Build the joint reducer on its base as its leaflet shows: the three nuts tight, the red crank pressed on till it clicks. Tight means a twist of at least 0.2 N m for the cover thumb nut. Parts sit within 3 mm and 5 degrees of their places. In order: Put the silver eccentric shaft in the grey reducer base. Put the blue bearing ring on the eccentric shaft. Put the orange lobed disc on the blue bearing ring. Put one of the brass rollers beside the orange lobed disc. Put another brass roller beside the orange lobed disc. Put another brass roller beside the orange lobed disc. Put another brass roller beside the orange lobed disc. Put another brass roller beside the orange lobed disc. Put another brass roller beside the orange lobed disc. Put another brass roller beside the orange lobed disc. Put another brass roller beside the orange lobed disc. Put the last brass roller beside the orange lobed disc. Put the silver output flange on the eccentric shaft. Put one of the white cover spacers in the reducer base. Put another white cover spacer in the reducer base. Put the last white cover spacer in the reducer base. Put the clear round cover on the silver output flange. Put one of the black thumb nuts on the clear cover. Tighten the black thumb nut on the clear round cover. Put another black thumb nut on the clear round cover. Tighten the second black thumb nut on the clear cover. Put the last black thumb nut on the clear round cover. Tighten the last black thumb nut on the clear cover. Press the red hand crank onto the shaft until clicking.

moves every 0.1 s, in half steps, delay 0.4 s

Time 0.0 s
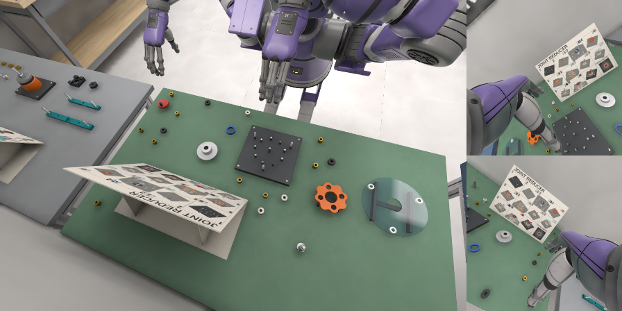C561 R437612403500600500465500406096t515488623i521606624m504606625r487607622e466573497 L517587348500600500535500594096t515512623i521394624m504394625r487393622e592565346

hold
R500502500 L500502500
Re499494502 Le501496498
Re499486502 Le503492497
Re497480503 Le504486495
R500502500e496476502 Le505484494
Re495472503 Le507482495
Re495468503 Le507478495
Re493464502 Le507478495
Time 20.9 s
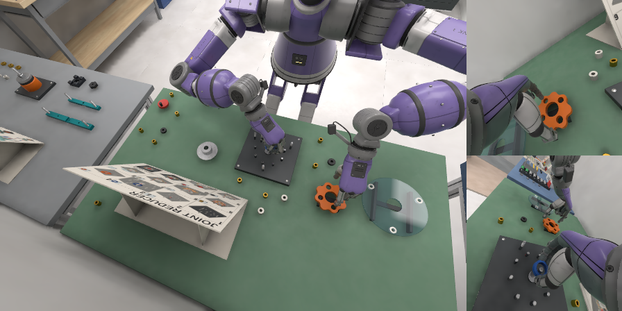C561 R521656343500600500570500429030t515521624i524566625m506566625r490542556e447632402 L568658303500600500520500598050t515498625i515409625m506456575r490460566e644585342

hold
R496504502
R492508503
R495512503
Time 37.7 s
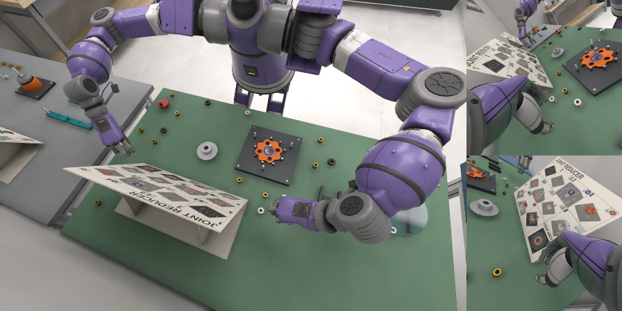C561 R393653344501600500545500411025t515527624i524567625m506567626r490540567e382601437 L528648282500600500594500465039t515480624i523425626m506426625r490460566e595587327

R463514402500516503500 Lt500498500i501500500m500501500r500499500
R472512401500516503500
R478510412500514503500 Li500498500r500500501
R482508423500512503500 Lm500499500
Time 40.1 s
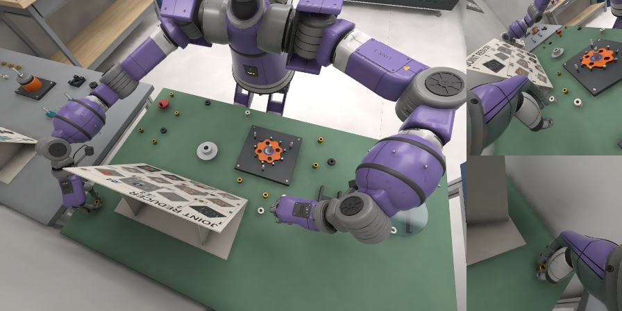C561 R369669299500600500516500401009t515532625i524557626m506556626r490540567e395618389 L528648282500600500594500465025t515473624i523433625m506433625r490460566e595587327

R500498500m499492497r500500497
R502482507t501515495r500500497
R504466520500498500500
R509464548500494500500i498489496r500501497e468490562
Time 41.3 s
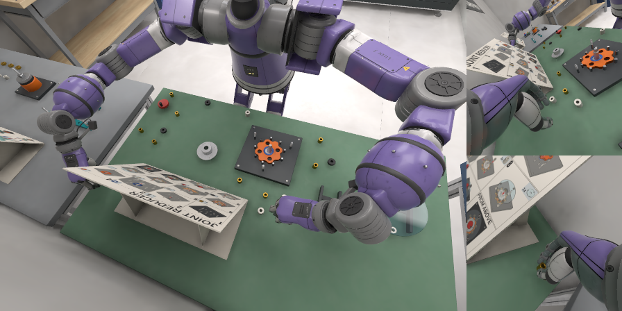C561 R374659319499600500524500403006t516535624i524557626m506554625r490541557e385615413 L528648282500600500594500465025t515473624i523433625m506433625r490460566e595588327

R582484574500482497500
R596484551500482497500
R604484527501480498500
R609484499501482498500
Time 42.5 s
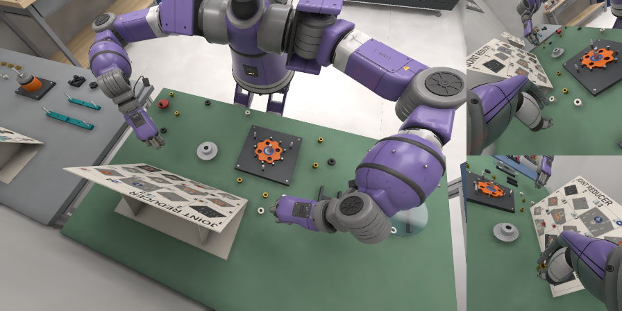C561 R423651347500600500554500416006t515535624i524557626m506555625r490543556e383606433 L528648282500600500594500465025t515473624i523433625m506433625r490460566e595587327

R541496477
R520496489500498500500
R507500495
R500500500
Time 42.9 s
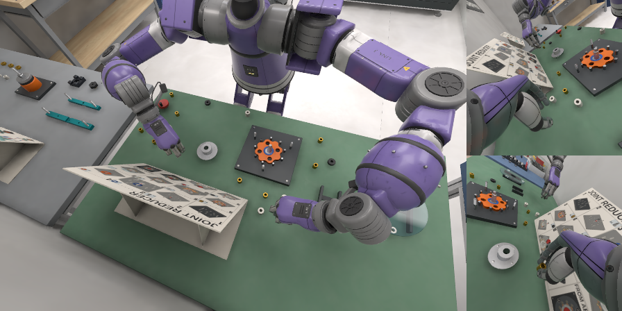C561 R444648337500600500561500421006t515535624i524557626m506555625r490543556e387620413 L528648282500600500594500465025t515473624i523433625m506433625r490460566e595587327

hold
B499500500
B493503500
B482507500
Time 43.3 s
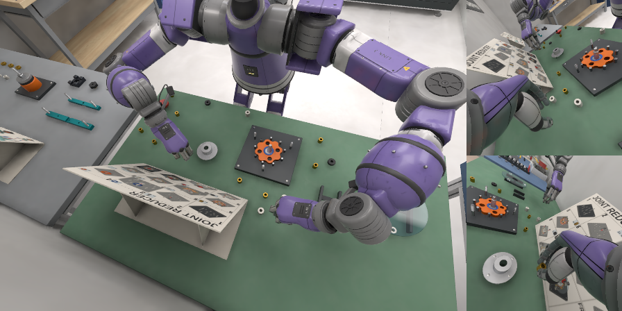C561 R450648334500600500563500423006t515535624i524557626m506555625r490543556e389622407 L528648282500600500594500465025t515473624i523433625m506433625r490460566e595587327

B469512500
B457516500
B447519500
B443521500
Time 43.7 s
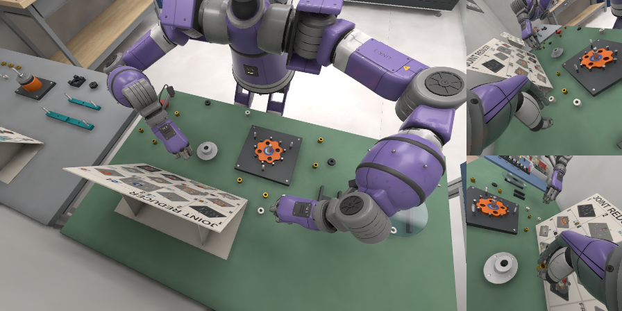C561 R450648334500600500563500423006t515535624i524557626m506555625r490543556e390622408 L528648283500600500594500465025t515473624i523433625m506433625r490460566e595587327

Rt502515495i497489495 B440522500
B442522500
B447520500
B455517500
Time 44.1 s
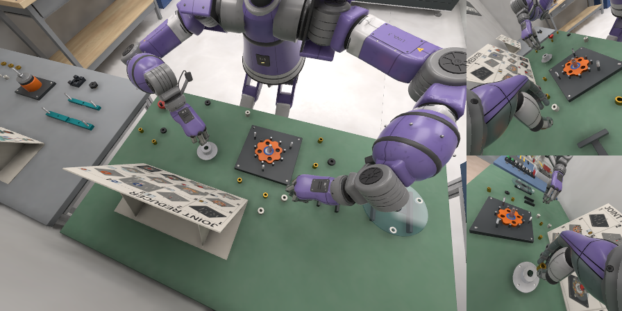C561 R464648350500600500563500423006t515535624i524557626m506555625r490543556e401622421 L542648299500600500594500465025t515473624i523433625m506433625r490460566e607587341

Rm500495498 B464513500
B475509500
B489504500
hold
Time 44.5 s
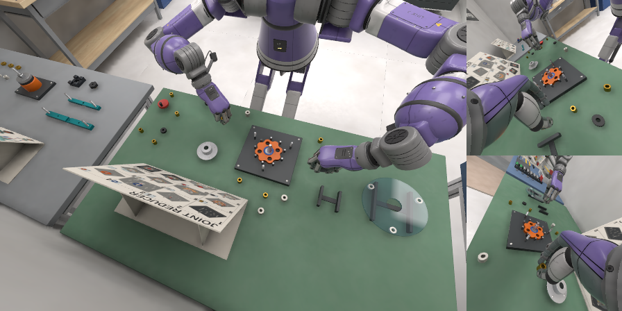C561 R481647370500600500563500423006t515534624i523557625m506554625r490543556e419622441 L560647319500600500594500465025t515473624i523433625m506433625r490460566e625587361

hold
Rt500511497i499491497m500497499
Rt500510497
hold
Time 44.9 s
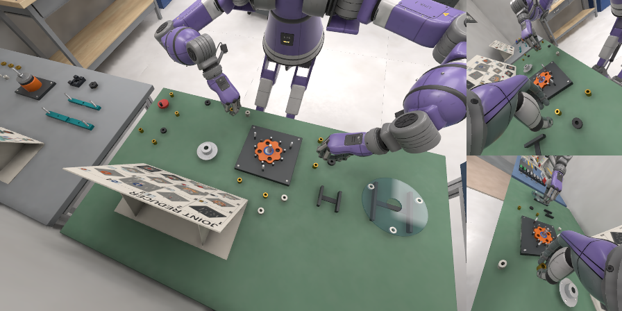C561 R488647378500600500563500423007t515535624i523557625m506555625r490543556e427622450 L566647326499600500594500465025t515473624i523433625m506433625r490460566e632587370

Rt501511497i498492497
hold
hold
hold
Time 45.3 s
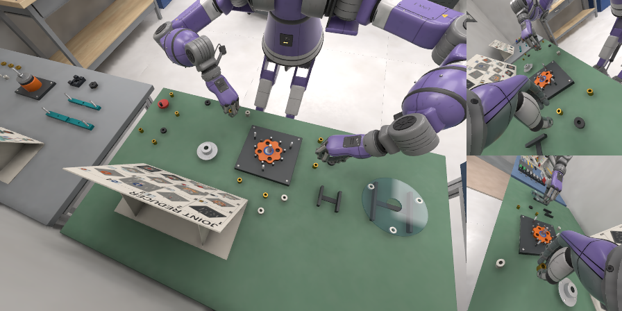C561 R487648377500600500563500423007t515534624i524557625m506555626r490543556e426622450 L565648325500600500594500465025t515473624i523433625m506433625r490460566e632587369

R515500489500506500500
R534502476501512498500
R551502462503518497500
R563504454503524497500
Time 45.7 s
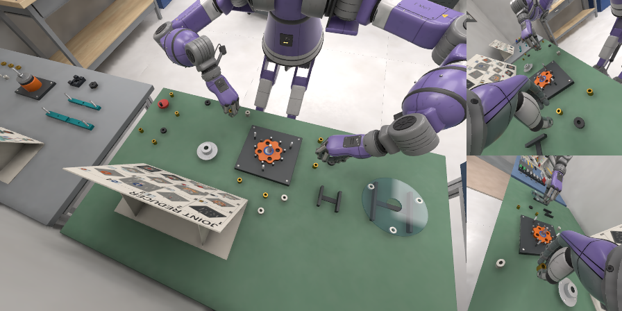C561 R487648377500600500563500423007t515534624i524557625m506555626r490543556e426622450 L565648325500600500594500465025t515473624i523433625m506433625r490460566e632587369

R574504448503528497500t502512497m500496498
R581504443503530497500t502513496i498491497
R584504440503532497500t502515495i498490496m500495497
R584504440501532496500t502516494i498489496m500494497
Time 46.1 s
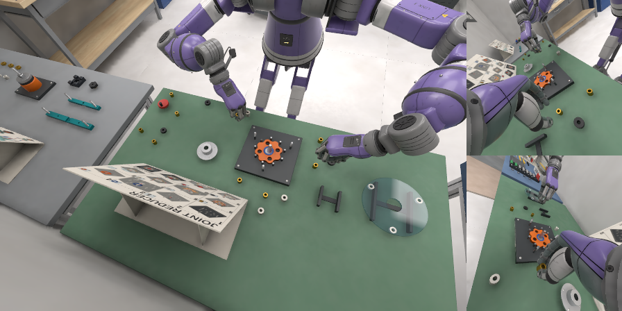C561 R493648372501600501557500418007t515534624i524557625m506555626r490543556e430625442 L565648325500600500594500465025t515473624i523433625m506433625r490460566e632587369

R584506440501532496500
R578508443501530496500
R573514449501528496500
R559522459500522497500
